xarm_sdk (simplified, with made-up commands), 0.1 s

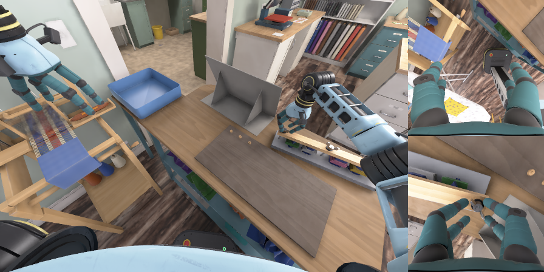R 594 -318 101, 0 0 -100, 15 99 0, 24, tips 18 -20 131, 19 20 131, -19 23 131, -19 -19 131. L 363 359 363, 0 0 -100, 0 -100 0, 112, tips 19 66 131, 19 -66 131, -19 -66 131, -19 66 131. Base. Camera 129 8 577, 62 7 -78, 11 -99 0
right.set_servo_cartesian([593.9, -317.8, 101.1, -179.9, 0.1, 171.2])
right.set_gripper_position(184)
right.move_thumb(18.2, -20.2, 131.2)
right.move_index(18.6, 20.2, 130.9)
right.move_middle(-18.6, 23.2, 131.1)
right.move_ring(-18.6, -19.2, 130.6)
left.set_servo_cartesian([362.6, 359.4, 363.2, 180.0, 0.0, 0.0])
left.set_gripper_position(850)
left.move_thumb(18.6, 66.1, 131.0)
left.move_index(18.6, -66.1, 131.0)
left.move_middle(-18.6, -66.1, 131.0)
left.move_ring(-18.6, 66.1, 131.0)
base.move(0.0, 0.0, 0.0)

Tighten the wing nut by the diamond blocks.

right.set_servo_cartesian([593.6, -317.8, 101.7, -179.9, 0.0, 172.0])
right.set_gripper_position(183)
right.move_thumb(18.1, -20.8, 130.9)
right.move_index(18.6, 20.4, 131.0)
right.move_middle(-18.6, 21.1, 130.9)
right.move_ring(-18.6, -19.1, 130.7)
left.set_servo_cartesian([362.5, 359.7, 363.1, 180.0, -0.1, 0.0])
base.move(0.1, -0.1, 0.0)
